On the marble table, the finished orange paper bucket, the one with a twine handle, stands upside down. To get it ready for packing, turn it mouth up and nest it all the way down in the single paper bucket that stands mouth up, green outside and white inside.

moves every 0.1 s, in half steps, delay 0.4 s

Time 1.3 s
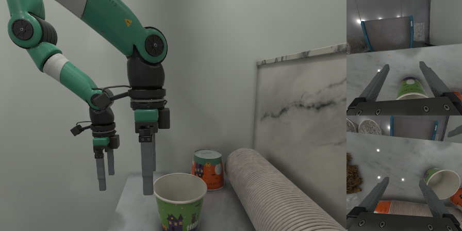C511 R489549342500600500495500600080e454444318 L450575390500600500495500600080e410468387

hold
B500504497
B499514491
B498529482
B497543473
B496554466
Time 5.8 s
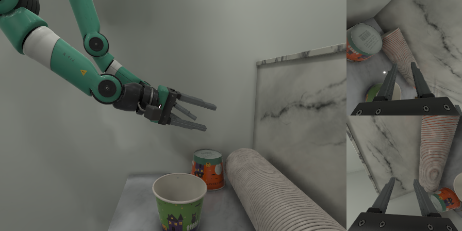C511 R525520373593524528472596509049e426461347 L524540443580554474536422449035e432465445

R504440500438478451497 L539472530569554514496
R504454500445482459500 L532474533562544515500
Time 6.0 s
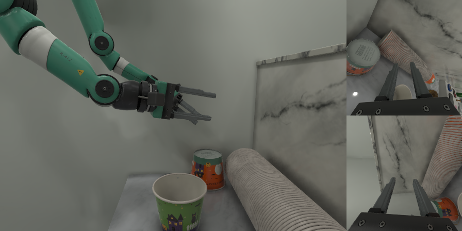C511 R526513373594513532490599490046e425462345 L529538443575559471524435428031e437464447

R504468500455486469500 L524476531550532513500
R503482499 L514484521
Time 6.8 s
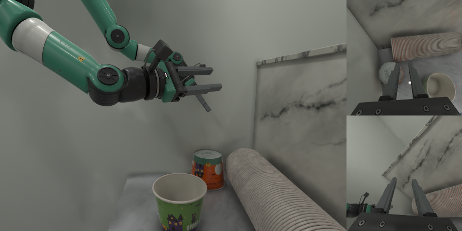C511 R527498373588496546533576444040e427461341 L538531451556581482489486402022e448459448

L501502498
hold
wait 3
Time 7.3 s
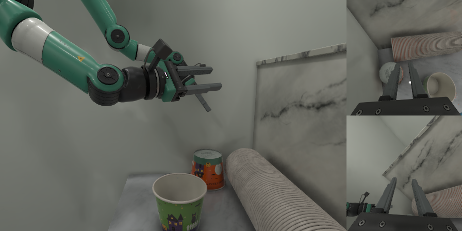C511 R527498373588495547533576444040e427461341 L538531450556581482489486402022e448459448

R500506500e500504500 L500504500
R500516500e500514500 L500514500e500514500
R500530500e500528500 L500528500e500530500
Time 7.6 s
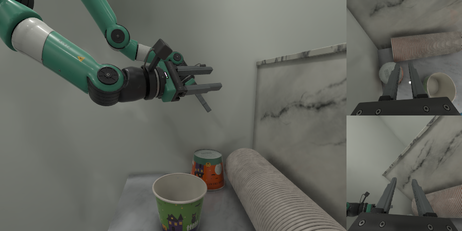C511 R527498373588495547533576444040e427461341 L538531450556581482489486402022e449459448

R500544500e503542499 L500544500e500542500
R500556500e512546499 L500558500e503550499
R500566500e527542501 L500566500e506552501
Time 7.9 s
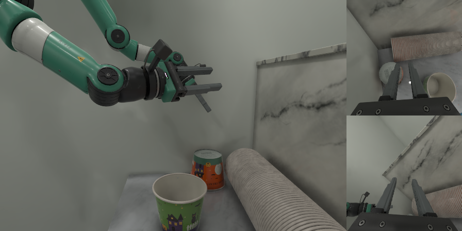C511 R527499373588496547533576444040e427462341 L538532450556581482489486402022e449459448

R501564498e522544501 L500564500e504552500
R500560500e513548500 L500558500e503552499
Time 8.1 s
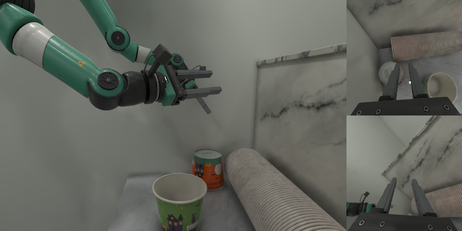C511 R527502373588496547533576444040e427465341 L538535450556581482489486402022e449462448

R500552500e500554500 L500552500e500554500
R500554500e500554500 L500552500e500554500
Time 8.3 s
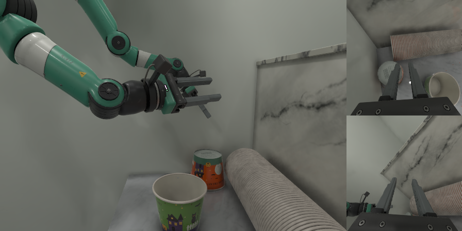C511 R527508373588495547533576444040e429468341 L538540450556581482489486402022e449467448

R500554500e500554500 L500554500e500554500
R500554500e498556499 L500554500e500554500
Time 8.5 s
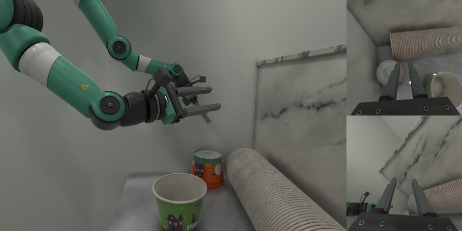C511 R527513372588495547533576444040e431472341 L538545450556581482489486402022e449471448

R502552501e498556499 L500552500e500554500
R500554500e497556501 L500552500e500554500
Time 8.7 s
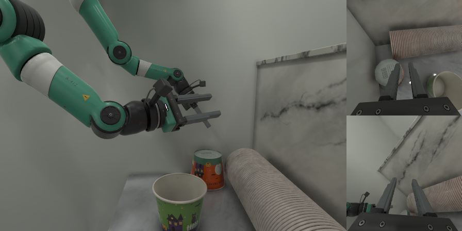C511 R527517373588495547533576444040e430476342 L538549450556581482489486402022e449475448

R500556500e504552500 L500556500e500554500
R500554500e500554500 L500554500e500554500
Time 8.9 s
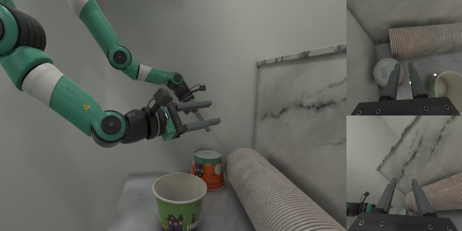C511 R527521372588495547533576444040e430481342 L538554450556581482489486402022e449480448

R500552500e498556499 L500552500e500554500
R500552500e500554500 L500552500e500554500
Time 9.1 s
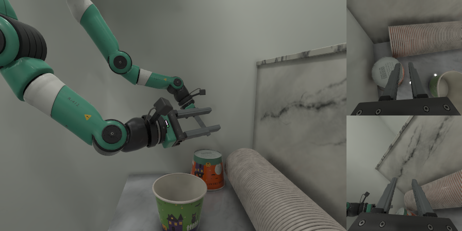C511 R527526373588495547533576444040e430485342 L538558450556581482489486402022e449484448

R500554500e500554500 L500554500e500554500
R500548500e487562500 L500548500e498556499
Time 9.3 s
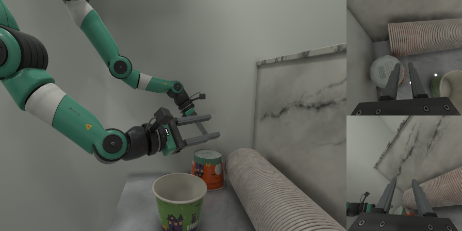C511 R527530372588496547533576444040e431489342 L538563450556581482489486402022e449488448

R502536501e475562500 L500534500e495552497
R500522500e478544499 L500520500e495536497
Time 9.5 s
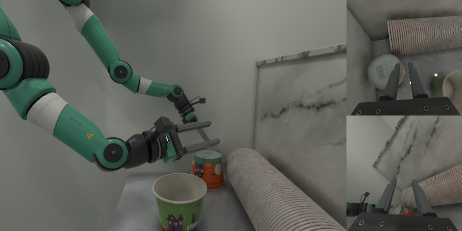C511 R527534373588495547533576444040e430494342 L538567450556581482489486402022e449493448

hold
hold
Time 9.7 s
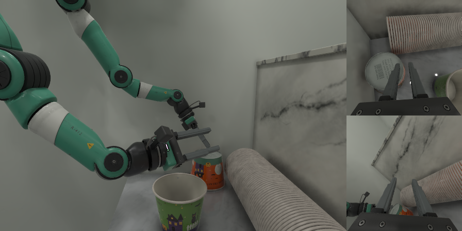C511 R527539373588495547533576444040e430498342 L538571450556581482489486402022e449497448

hold
hold
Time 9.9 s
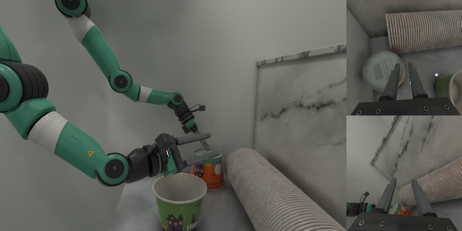C511 R527541373588496547533576444040e428503341 L538573450556581482489486402022e449501448

R500500500 L504514497502502501495
L508526498
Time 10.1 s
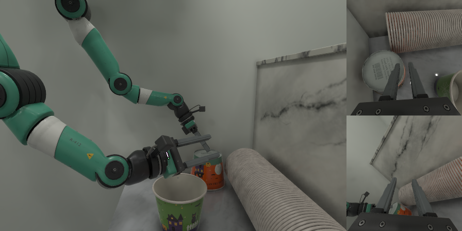C511 R527541373588495547533576444040e427504341 L538574450556581482489486402022e449502448

L509538496
L505538498
L503534499
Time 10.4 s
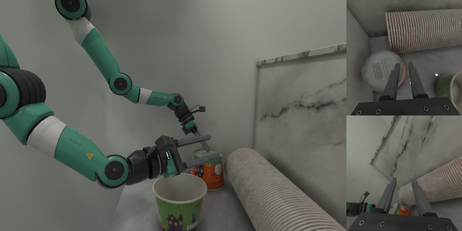C511 R527541372588496547533576444040e427504341 L538574450556581482489486402022e449502448

L500528500
L500522500
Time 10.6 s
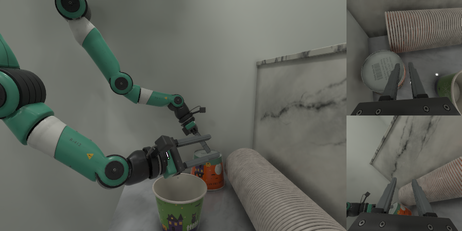C511 R527541372588496547533576444040e427504341 L539576450555581482488487402017e452500448

L499516502
hold
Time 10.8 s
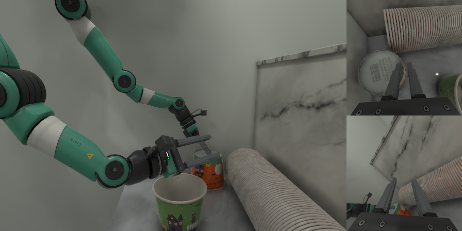C511 R527541372588495547533576444040e427504341 L539579450555581482488486402017e454498449

hold
hold
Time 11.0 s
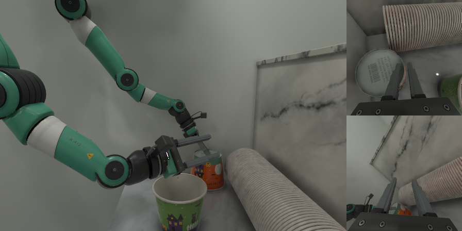C511 R527541372588495547533576444040e427504341 L539582450555581482488487402017e456497449

L498502499499500502483
L498502499
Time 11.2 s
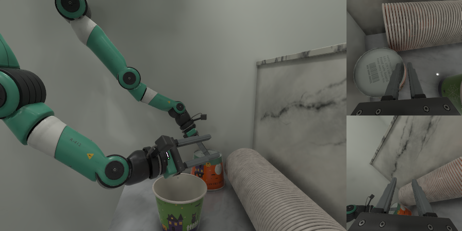C511 R527541373588496547533576444040e427504341 L540583450556581482488487402017e458496450

hold
hold
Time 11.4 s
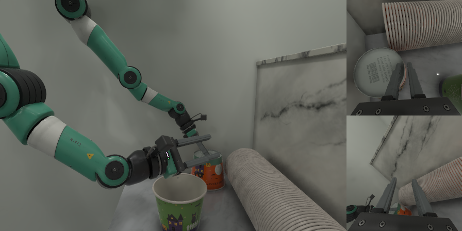C511 R527541372588496547533576444040e427504341 L540583450556581482488487402017e458496450

L500498500
L500484500498500504500
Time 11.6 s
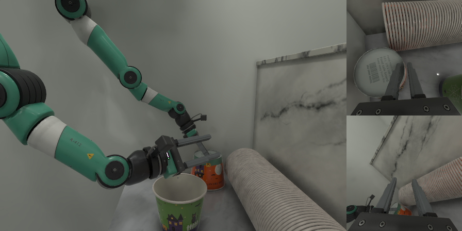C511 R527541372588495547533576444040e427504341 L539583450555581482488487402017e458496450

L500466500497500510500
L499446502492500519500
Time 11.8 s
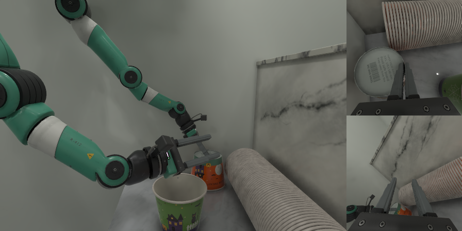C511 R527541373588495547533576444040e427504341 L539583450555581482488486402000e458495450

L496434503489500528500
L495438504488500532500
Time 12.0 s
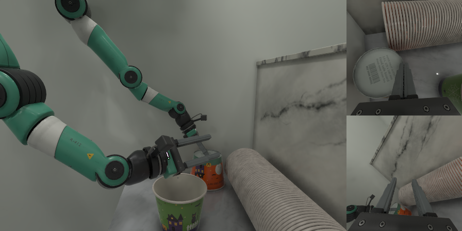C511 R527541372588495547533576444040e427504341 L539583450555582482488486402000e458496450

L496448503489500530500
L497466501491502520500
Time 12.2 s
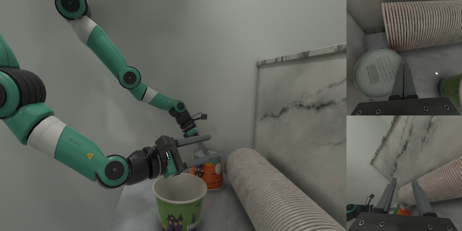C511 R527541372588496547533576444040e427504341 L539580450553583481488485402000e456497449

L498482499496502512500
hold
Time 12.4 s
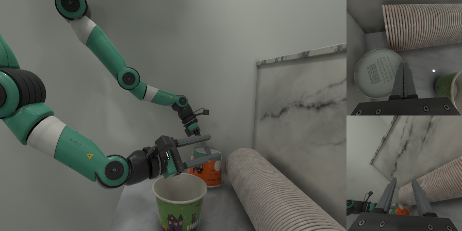C511 R527541372588495547533576444040e427504341 L539575450546586478490481402000e458496450

hold
L500500500
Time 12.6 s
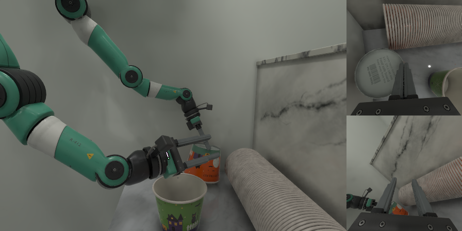C511 R527541373588495547533576444040e427504341 L539571450539589475491477403000e461493451

hold
R495496502496498495500 L505492491494496503500
